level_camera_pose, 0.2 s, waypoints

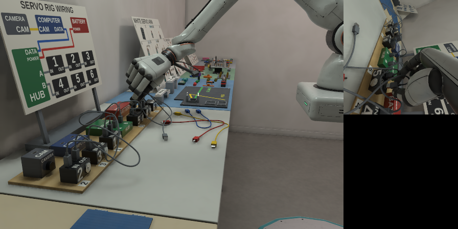R -137 254 1070, -59 81 2, -36 -24 -90, 0, tips 24 54 176, 32 84 177, 8 53 98, -14 52 85, -30 52 79. Base. Camera 344, 0 28 96, 100 -1 0
R466563517441581502464476410000t500500500i500500500m500500500r500500500l500500500 B500500500

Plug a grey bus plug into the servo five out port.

Rt503513496i499487495r500499501l501500500
